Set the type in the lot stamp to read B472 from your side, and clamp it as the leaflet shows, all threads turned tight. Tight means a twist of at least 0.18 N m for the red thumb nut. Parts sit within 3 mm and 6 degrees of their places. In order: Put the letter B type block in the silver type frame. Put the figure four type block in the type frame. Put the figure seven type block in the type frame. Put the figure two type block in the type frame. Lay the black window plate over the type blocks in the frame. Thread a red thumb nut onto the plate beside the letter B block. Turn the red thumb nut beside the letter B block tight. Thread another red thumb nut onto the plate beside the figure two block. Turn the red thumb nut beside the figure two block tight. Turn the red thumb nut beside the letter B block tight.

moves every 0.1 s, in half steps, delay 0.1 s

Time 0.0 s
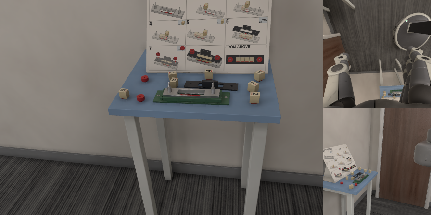C534 R532543245500600500405500532152t500408676i530590678m500590678r470590678e460420287

hold
B505500498
B517500493
B532500487
B545499481
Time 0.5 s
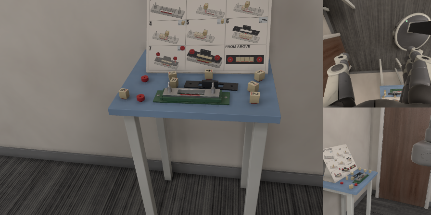C534 R532543247500600500406500533152t500408676i530590678m500590678r470590678e461420289

B552499478
R499500497 B553499479
B547499481
R498500499 B537499484
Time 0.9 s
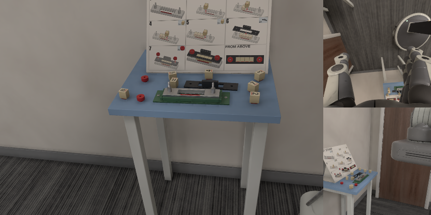C534 R537543258500600500408500538152t500408676i530590678m500590678r470590678e468420305

B523500491
hold
hold
hold
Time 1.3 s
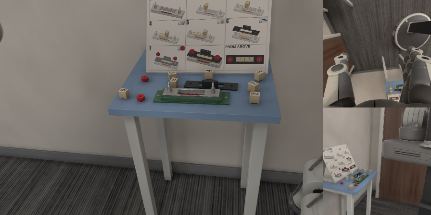C534 R539543264500600500409500541152t500408676i530590678m500590678r470590678e472420313

hold
hold
hold
hold
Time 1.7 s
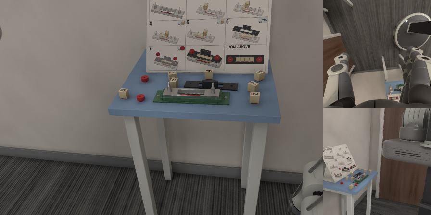C534 R539543264500600500409500541152t500408676i530590678m500590678r470590678e472420313

Ri500502499r500502499
Ri500509496r500509496
Ri500517491r500517491
Ri500523488r500523488
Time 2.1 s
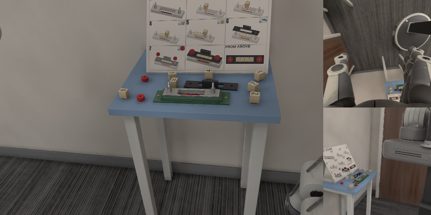C534 R539543264500600500409500541152t500408676i530595676m500590678r470595676e472420312

Ri500520488r500520488
Ri500516489r500516489
Ri500507495r500507495
Ri500505495r500505495
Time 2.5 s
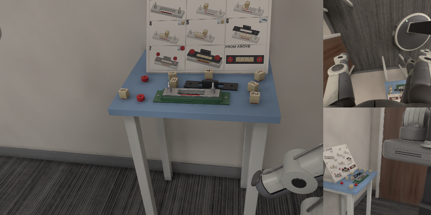C534 R539543264500600500409500541152t500407676i530618663m500590678r470618663e472420312

Ri500506495r500506495
R495502511t500507500m500494500
R483508534t500512500m500488500
R470516559500498500500t500511500m500489500
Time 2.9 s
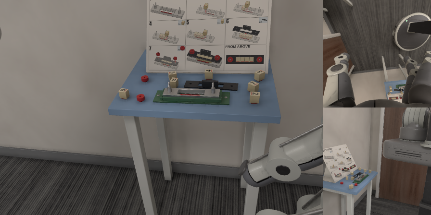C534 R538544265500600500409500542152t500411677i530624657m500586679r470624657e472419313

R460520583500496500500t500510499m500490499
R453522593500490500500t500508499m500490499
R452524595500482500500t500507500m500489500e472470533
R452524595501472503500t500506500m500488500e476474526
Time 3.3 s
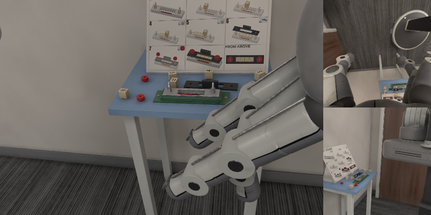C534 R529548283501600500407501536125t500423676i530625657m500572678r470625657e468413321

R453524593501464503500t500507500m500488500e478478525
R454524591502456501500t500507500m500488500
R453524593501448503500t500508500m500488500
R454522591499444502500t500508499m500488500
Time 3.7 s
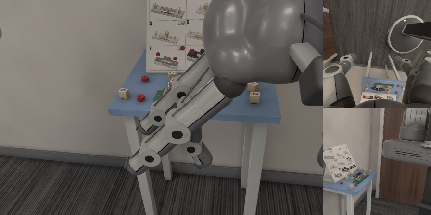C534 R519554304500600500400500507104t500431676i530625657m500558678r470625657e463408326

R457524590499440502500t500509500m500488500
R459524587501436503500t500509500m500488500
R458522584502434501500t500510500m500488500e494494513
R459520582502434501500t500510500m500488500e494496513
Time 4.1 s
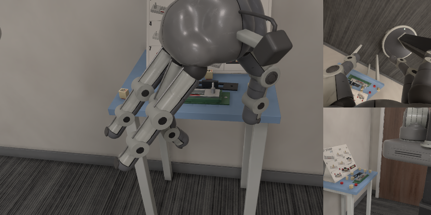C534 R511558321499600499406499466083t500439676i530625657m500545678r470625657e460405332

R459520582499432502500t500510500m500488500e499498520
R459522582499432502500t500511500m500495500e503502526
R460522580500432500500t500511500m500495500
R460520579500430500500t500512500m500496500
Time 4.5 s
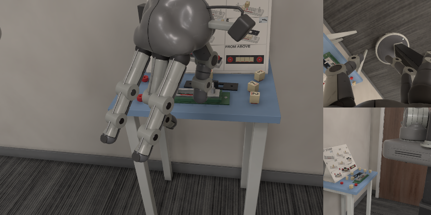C534 R501564342499600498441498419058t500451676i530625657m500532678r470625657e460405337

R460520579499430502500t500512500
R460522580499430502500t500512500m500498500
R460522580500430500500t500502499m500496499
R460520580500432500500t500509497i500497502m500485495r500497502
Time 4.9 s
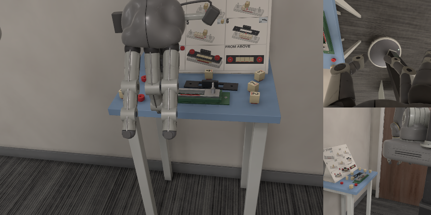C534 R493568357500600497485497401043t500463676i530625657m500529678r470625657e461406347

R459520582500432500500t500505500i500499500m500501500r500499500
R458522584500434500500t500509499i500498502m500492498r500498502e503514555
R457524586500436500500t500501501i500502498m500508503r500502498e501516561
R457522586500438500500t500500501e492518570
